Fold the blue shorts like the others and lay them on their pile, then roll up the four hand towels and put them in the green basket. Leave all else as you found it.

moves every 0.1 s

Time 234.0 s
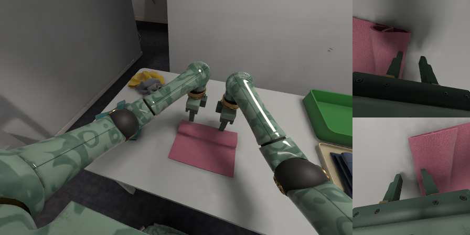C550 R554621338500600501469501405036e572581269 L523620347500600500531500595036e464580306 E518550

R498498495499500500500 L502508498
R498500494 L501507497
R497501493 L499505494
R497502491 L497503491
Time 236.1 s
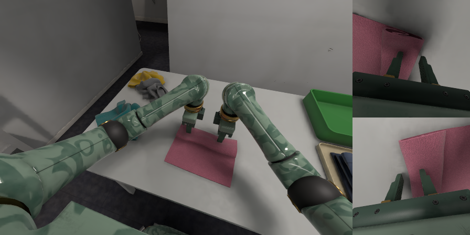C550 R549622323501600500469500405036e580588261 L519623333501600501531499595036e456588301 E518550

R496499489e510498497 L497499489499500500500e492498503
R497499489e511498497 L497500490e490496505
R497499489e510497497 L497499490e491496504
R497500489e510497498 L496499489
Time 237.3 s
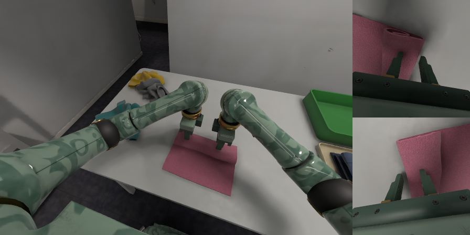C550 R546622315500600500469500405036e589585260 L516623325500600500531500595036e450587303 E518550

R502490500 L499490501e497488509
R504482501500501501503 L497482503500499500505e492479516
R506481500500504502500 L495480504499495499500
R506483498499508503500 L494483504497491499500
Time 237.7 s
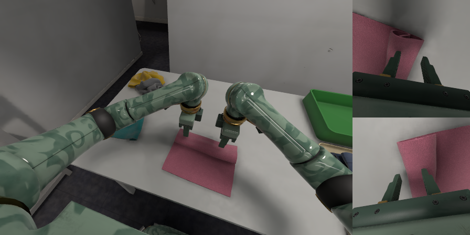C550 R548615315498600500465499406044e592581261 L515616327500600499527501596045e448581308 E518550

R506487497498512504500 L494486503495488498500
R506490496497515505500 L494489502494485497500
R504491495497516506500 L493491502494484497500
R505491496497516506500 L493492502495484497500
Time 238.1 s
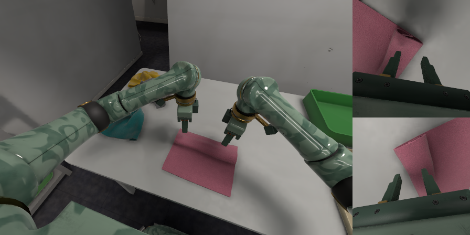C550 R550611314490599497446492416044e597577260 L512612328505599491505509599045e443576310 E518550

R505492496497516506500 L493492501495485497500
R505493495497515506500e510499493 L494493500494485497500
R505494495497515505500e509500493 L493493500494484497500
R505494495497516506500e510500493 L493493499494484497500
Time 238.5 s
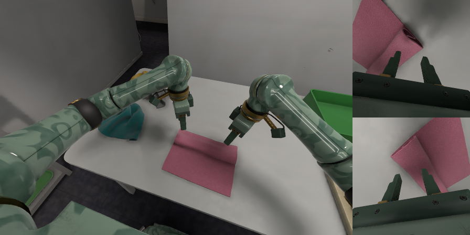C550 R552608312481598496429484431044e602576258 L509609328512598485482517597045e438575311 E518550

R505494495497516506500e511499492 L493494499494485497500
R505494495497515506503e510499491 L493495499494485497503
R505495495497515505500e509500491 L493495499495484497500
R504495496497516505500 L493495499495484497500
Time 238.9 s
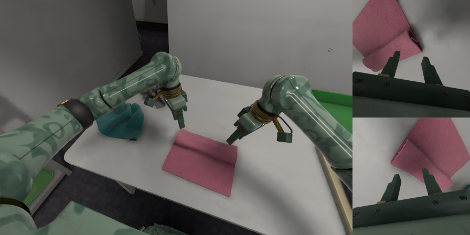C550 R555606310472596498417474450047e607576254 L506607328521596481461526589048e432574311 E518550

R504496496497516506500 L494495499494485497500e487504496
R505496496497515506500 L494496499494485497500
R505496496497515505500 L494497498494484497500
R504496497497516505500 L494496498495484497500
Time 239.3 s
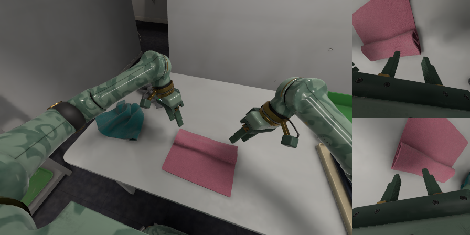C550 R557604309464593501410465472047e611576249 L504605327530593478443535574048e426575309 E518550

R503497496497516506500 L494496498495485497500
R504497496497516506500 L495497498494485497500
R504497497497515506500 L496497498494485497500
R503498498497515506500e504505488 L496498498494484497500
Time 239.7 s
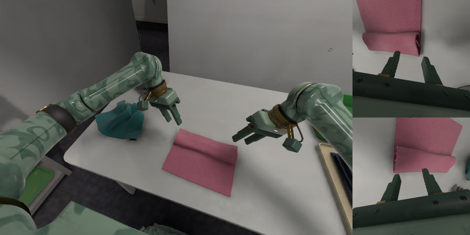C550 R558603307456590506410456495047e614577244 L502604327538590478430544556048e420575306 E518550

R503498498497515505500 L496498499495484497500
R502498498497516505503 L497498498495485497500
R502498498498516506500 L497499498494485497500e489507491
R502499499498514505500 L498499499495485497500
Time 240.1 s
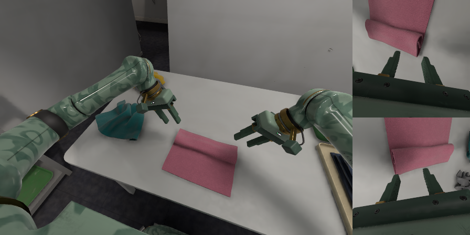C550 R559602307451586514416449518050e616579239 L501604326547586481421551535048e415577303 E518550

R501499499498509503500 L499499499497491498500
hold
hold
hold
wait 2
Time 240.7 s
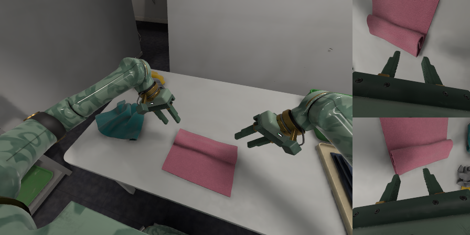C550 R560602307451586515418448523050e617579237 L500603326549585482420552530048e413578302 E518550

R500499499497505503500 L500499498496495499500
R501499499494510506500 L499499497491490498500
R501500498491512508500 L499499497488488499500
R499500497490511509500 L498500497487489499503
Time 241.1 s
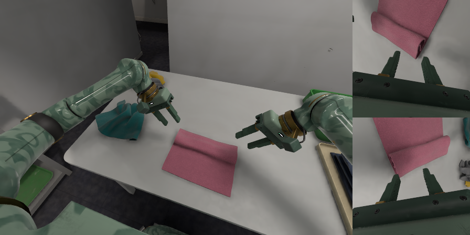C550 R560602306446583514425445536050e618579236 L500603326552583479418556514048e412578301 E518550

R500500497490510509500 L499500496487489499500
R500500497490510508500 L499500496487490499500
R500500497490511508500e500503495 L499501496487490499500
R499501497490511509500 L499502497486490499500
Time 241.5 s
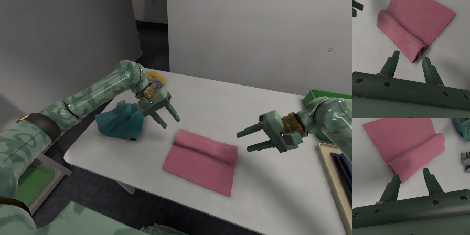C550 R560602305438577511440443556050e619580234 L500604324557577472418557490051e410578300 E518550

R499502497490510509500 L499501497486489498500
R499502498490510508500 L499502497487489499500
R499502498489510508500 L499502497487490499500
R499502497490510509500 L500502497487490499500
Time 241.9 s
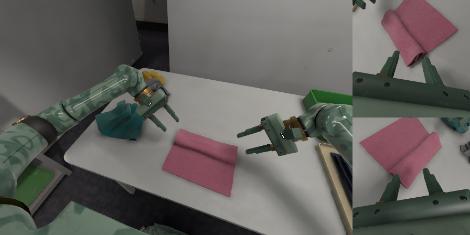C550 R559603305430570510457446572050e619581231 L500605323563570466423554466051e408578298 E518550

R500503498490511508500 L500503498487490499500
R499503498490511508500 L500503497487490498500
R499504498490510509500 L499503498487489498500e496507492
R499504497490510509500 L499504498487489499500
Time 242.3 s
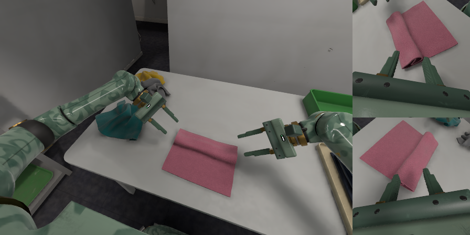C550 R559605304423562512476454585050e619582228 L499606322570561463431546445051e406580296 E518550

R499504497490511508500 L500505498487490499500
R499504498490511508500 L500505498487490499500
R498505498490510509500 L500505498487490499500
R498506498490510509500 L500505498487489499500
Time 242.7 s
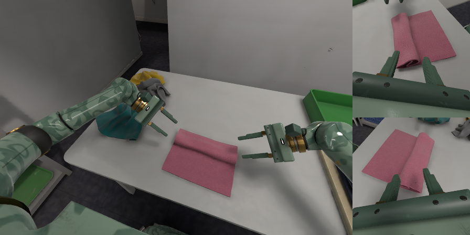C550 R559607303417554515495466594050e620584224 L500608322576553463441534427051e404582293 E518550

R499506499490511508500 L500505498487489499500
R499506498490511508500 L500506499487490499500
R498506498490510508500e496508490 L500507499487490499500
R498507498490510509500 L500507499487490499500
